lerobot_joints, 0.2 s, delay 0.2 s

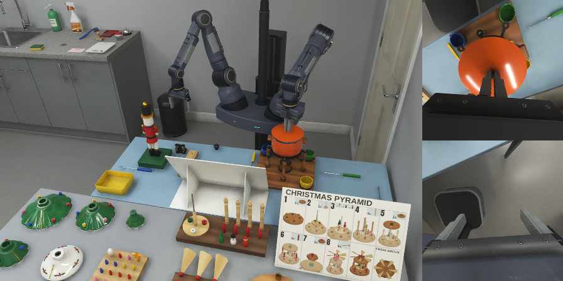R joints 10 1 -23 127 -24 42 -17, 271 -379 891, 0 0 -100, 0 -100 0, 110. L joints 24 7 21 104 -24 70 -10, 390 304 1007, 0 0 -100, 27 96 0, 5. Torso joints 477. Base. Camera 1690 723 1902, -69 -44 -58, -50 86 -6
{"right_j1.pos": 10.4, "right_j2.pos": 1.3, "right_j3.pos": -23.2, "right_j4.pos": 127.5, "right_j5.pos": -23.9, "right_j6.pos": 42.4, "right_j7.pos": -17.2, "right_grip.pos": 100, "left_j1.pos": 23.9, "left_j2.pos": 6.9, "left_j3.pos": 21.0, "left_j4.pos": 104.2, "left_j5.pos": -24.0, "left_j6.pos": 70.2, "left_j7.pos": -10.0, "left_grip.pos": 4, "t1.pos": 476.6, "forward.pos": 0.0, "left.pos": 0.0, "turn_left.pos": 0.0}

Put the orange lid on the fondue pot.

{"right_j1.pos": 10.4, "right_j2.pos": 1.3, "right_j3.pos": -23.2, "right_j4.pos": 127.5, "right_j5.pos": -23.9, "right_j6.pos": 42.4, "right_j7.pos": -17.2, "right_grip.pos": 100, "left_j1.pos": 24.1, "left_j2.pos": 7.9, "left_j3.pos": 20.5, "left_j4.pos": 105.9, "left_j5.pos": -24.8, "left_j6.pos": 67.4, "left_j7.pos": -9.5, "left_grip.pos": 0, "t1.pos": 476.7, "forward.pos": 0.0, "left.pos": 0.1, "turn_left.pos": 0.0}
